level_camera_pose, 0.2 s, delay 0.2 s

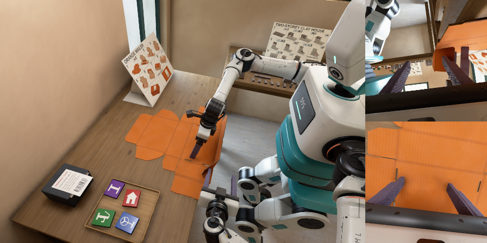R 104 730 569, -17 98 5, 28 0 96, 115. L 195 700 396, 27 37 89, -96 0 28, 86. Base. Camera 1547, 4 71 71, 100 -6 0
R526683392483598505528500596115 L549675349527537589404500528086 B500500500

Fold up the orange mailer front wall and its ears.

R527685392483598505527500596115 L544676366527531591404500528086
